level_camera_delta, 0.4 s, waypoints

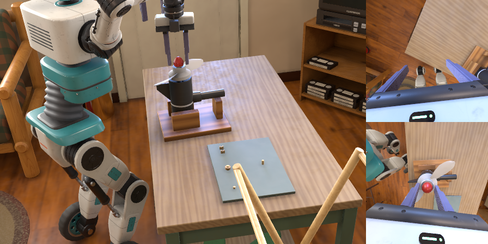R -68 659 1489, 0 100 0, 100 0 -1, 50. L -169 644 1881, 0 100 0, 67 0 -74, 128. Base. Camera 924, -4 52 85, 100 8 0

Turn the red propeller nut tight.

R498479500500499500500 L500500500 B500500500
